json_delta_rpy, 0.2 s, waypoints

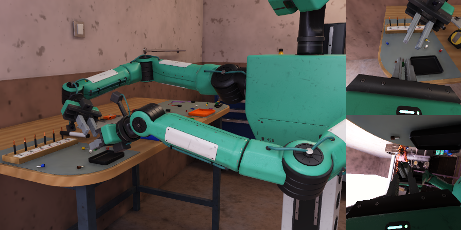R 492 -492 944, 36 84 -41, -91 22 -34, 22. L 512 -444 914, 6 -89 -46, -99 0 -14, 8. Camera 1104 266 1179, -79 -59 -19, -60 80 0

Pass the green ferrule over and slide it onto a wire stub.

{"right": {"position": {"x": 0.0, "y": -0.1, "z": -0.1}}, "left": {"position": {"x": -7.0, "y": 4.8, "z": 27.4}, "rotation": {"roll": -0.9, "pitch": -8.0, "yaw": -9.0}, "grip": 0.06}}
